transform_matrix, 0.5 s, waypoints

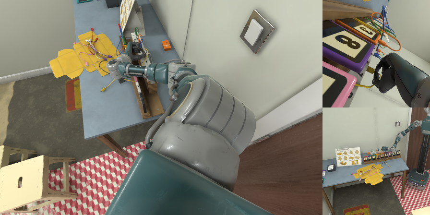R 456 -600 995, -57 -80 -20, 81 -58 0, 0, tips 17 38 106, 19 52 109, 7 45 63, -10 44 55, -22 42 50. Base. Head -63 62. Camera 80 -60 1564, 21 -42 -88, -89 -46 0
matrix: 0.117 0.814 -0.569 0.456 0.166 -0.581 -0.797 -0.600 -0.979 -0.001 -0.204 0.995; gripper: 0.000; thumb: 0.017 0.038 0.106; index: 0.019 0.052 0.109; middle: 0.007 0.045 0.063; ring: -0.010 0.044 0.055; little: -0.022 0.042 0.050
base: 0.000 0.000 0.000
head: -1.097 1.081

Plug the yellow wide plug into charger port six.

matrix: 0.114 0.815 -0.568 0.456 0.171 -0.579 -0.797 -0.600 -0.979 -0.006 -0.206 0.992; gripper: 0.001; thumb: 0.019 0.053 0.097; index: 0.023 0.038 0.098; middle: 0.007 0.045 0.064; ring: -0.010 0.043 0.056; little: -0.022 0.042 0.051
